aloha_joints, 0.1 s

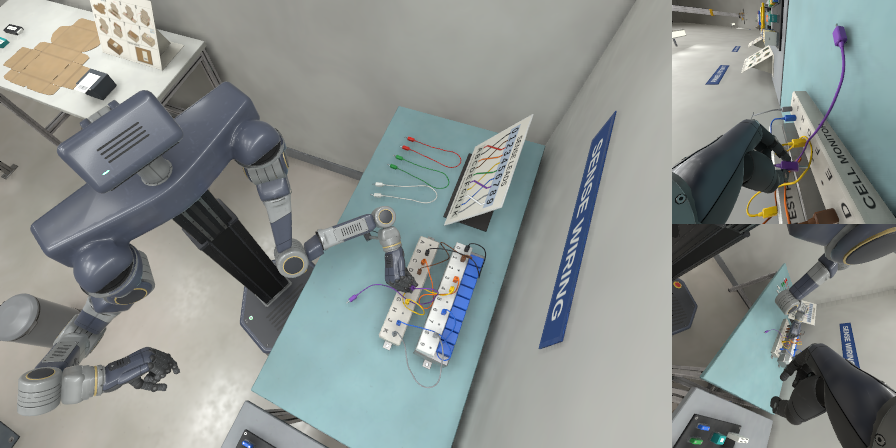R joints 106 56 -51 122 120 -107 -89, 281 -304 348, 56 10 -82, -18 98 0, 14, tips 15 26 124, 15 68 125, 6 43 74, -10 40 66, -22 39 59. L joints -31 34 100 91 30 -92 -154, 503 314 89, 74 19 -65, -34 94 -11, 0, tips 5 -37 124, 17 -56 125, 6 -45 63, -10 -43 55, -22 -42 51. Torso joints 737. Base. Camera 664 17 1222, -39 23 -89, 69 71 -12
[-0.547, 0.585, 1.739, 1.588, 0.521, -1.611, -2.683, 0.00, 0.005, -0.037, 0.124, 0.017, -0.056, 0.125, 0.006, -0.045, 0.063, -0.010, -0.043, 0.055, -0.022, -0.042, 0.051, 1.857, 0.983, -0.885, 2.132, 2.096, -1.860, -1.561, 0.15, 0.015, 0.026, 0.124, 0.015, 0.068, 0.125, 0.006, 0.043, 0.074, -0.010, 0.040, 0.066, -0.022, 0.039, 0.059, 0.737, 0.000, 0.000, 0.000]

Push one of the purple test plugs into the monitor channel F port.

[-0.464, 0.543, 1.674, 1.546, 0.623, -1.665, -2.599, 0.00, 0.012, -0.050, 0.120, 0.018, -0.046, 0.122, 0.006, -0.045, 0.063, -0.011, -0.043, 0.056, -0.022, -0.042, 0.051, 1.857, 0.983, -0.886, 2.132, 2.095, -1.861, -1.562, 0.15, 0.015, 0.026, 0.124, 0.015, 0.068, 0.125, 0.006, 0.043, 0.074, -0.010, 0.040, 0.066, -0.021, 0.039, 0.059, 0.737, 0.000, 0.000, 0.000]
